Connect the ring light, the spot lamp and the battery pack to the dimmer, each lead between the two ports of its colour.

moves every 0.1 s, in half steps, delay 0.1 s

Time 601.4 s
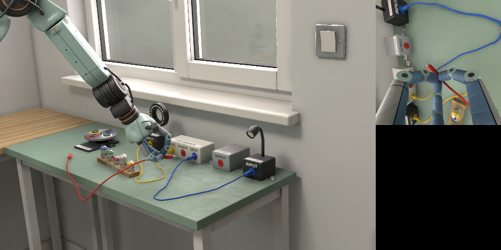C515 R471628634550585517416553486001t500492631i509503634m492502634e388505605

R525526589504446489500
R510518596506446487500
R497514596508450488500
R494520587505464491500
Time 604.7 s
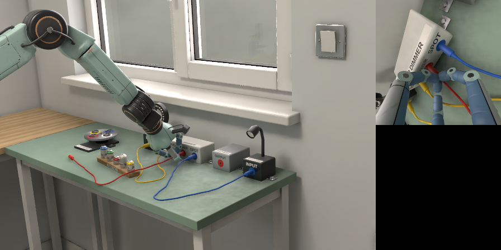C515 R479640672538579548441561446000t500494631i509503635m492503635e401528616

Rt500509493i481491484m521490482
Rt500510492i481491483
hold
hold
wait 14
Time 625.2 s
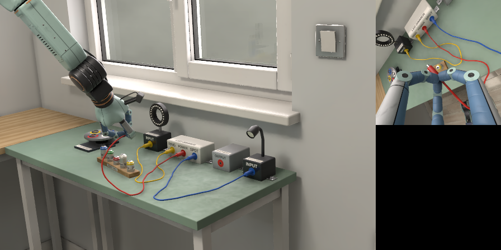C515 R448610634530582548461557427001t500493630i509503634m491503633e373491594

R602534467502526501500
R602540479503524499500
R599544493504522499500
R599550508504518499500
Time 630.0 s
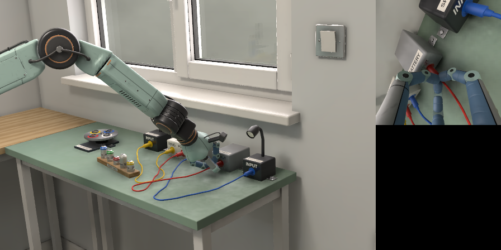C515 R508640643546576546445565447000t500494630i509504634m491504634e413539601

R505500504t500507495m519490484
R502500501
R499500497
R497500495
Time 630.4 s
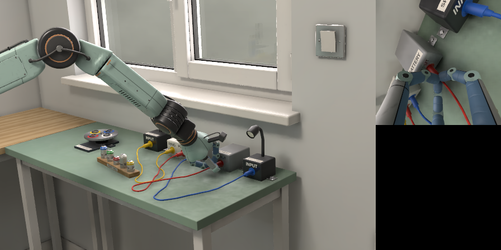C515 R508640643547576546446565447000t500494630i509503634m492504634e413538601

hold
R497498497t500508494
hold
Rt500509494
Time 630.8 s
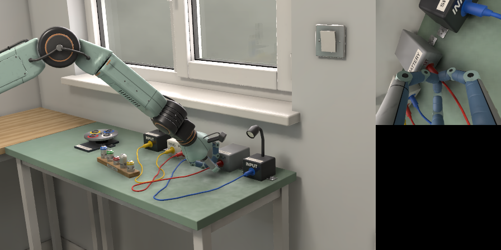C515 R508640642547576546446565447000t500493630i509503634m492503634e413538601

R499500497m518491484
Rt500501499i490497492m510496492
Rt500485507i509508503m491507503
Rt500474510i524516507m476516507
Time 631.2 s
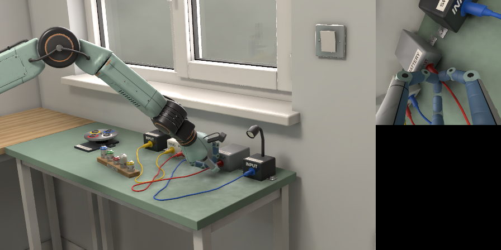C515 R508640642547576546446565447001t500492631i509503634m492503634e413538601

Rt500471509i527518507m473518507
Rt500480504i518511504m481512504
R500500500m492505501
Rt500492501m498501500
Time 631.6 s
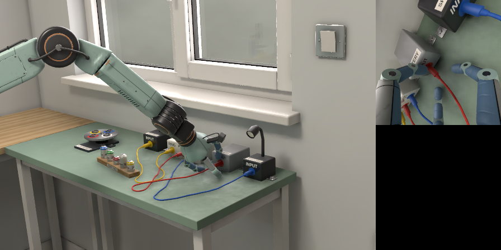C515 R508640642547576546446565447058t500467639i533519641m467519641e412537601

Rt500493500
Rt500494499
R500498500t500494500
R495496496
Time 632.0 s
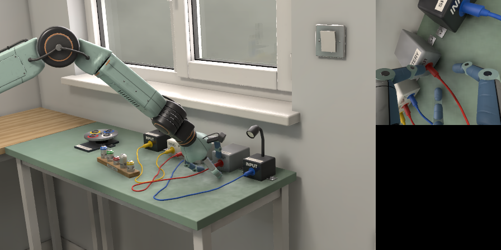C515 R508640642547576546446565447061t500463638i534520641m466520641e413537601

R491490490
R485474487
R482452484t500501502
R476432477t500502502
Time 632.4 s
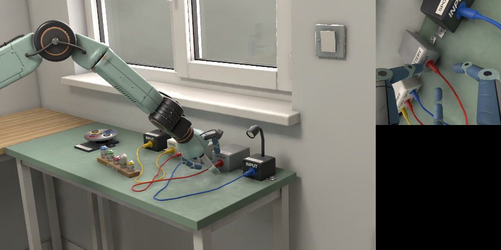C515 R505636639547576546446565447064t500459639i534520641m466520641e411533600

R472418471
R468412468
R468412468
R473426474
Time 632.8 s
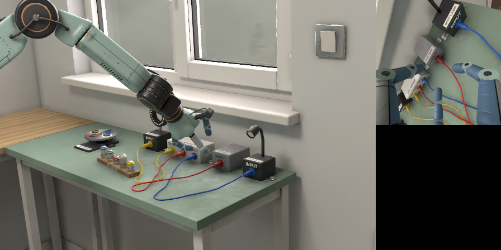C515 R498615633547575546446566448063t500461641i534520641m466520641e400515595

R480444478
R489470488
hold
hold
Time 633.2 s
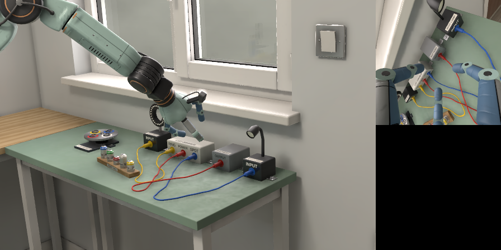C515 R495607630547576546446565447063t500461641i534520641m466520641e396509593

hold
hold
hold
hold
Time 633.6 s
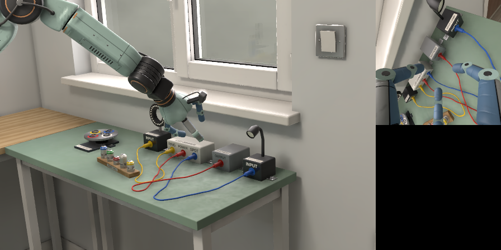C515 R495607630547576546446565447063t500461641i534520641m466520641e396509593

hold
hold
hold
hold
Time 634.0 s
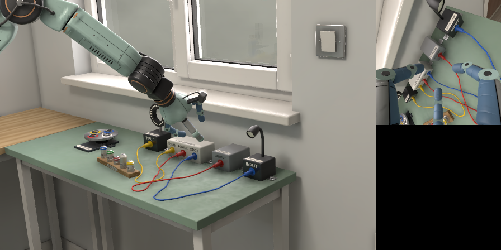C515 R495607630547576546446565447063t500461641i534520641m466520641e396509593

done
